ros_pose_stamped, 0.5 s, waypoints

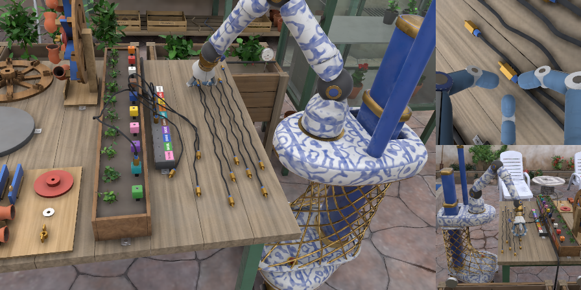R 416 -399 30, 3 -59 -81, -2 81 -59, 26, tips 0 -21 132, 18 11 132, -18 11 132. Base. Camera 703 930 805, -22 -74 -63, -97 22 9
pose: {position: {x: 0.4160, y: -0.3994, z: 0.0300}, orientation: {x: -0.016, y: 0.950, z: -0.310, w: 0.010}}
gripper: {position: 0.0261}
thumb: {thumb_x: 0.0000, thumb_y: -0.0210, thumb_z: 0.1322}
index: {index_x: 0.0182, index_y: 0.0108, index_z: 0.1323}
middle: {middle_x: -0.0182, middle_y: 0.0106, middle_z: 0.1325}
base: {forward: 0.0000, left: 0.0000, turn_left: 0.000}

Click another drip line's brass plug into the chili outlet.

pose: {position: {x: 0.4158, y: -0.4137, z: 0.0084}, orientation: {x: -0.002, y: 0.950, z: -0.311, w: 0.002}}
gripper: {position: 0.0262}
thumb: {thumb_x: 0.0000, thumb_y: -0.0211, thumb_z: 0.1322}
index: {index_x: 0.0180, index_y: 0.0106, index_z: 0.1320}
middle: {middle_x: -0.0183, middle_y: 0.0105, middle_z: 0.1324}
base: {forward: 0.0001, left: 0.0000, turn_left: 0.000}
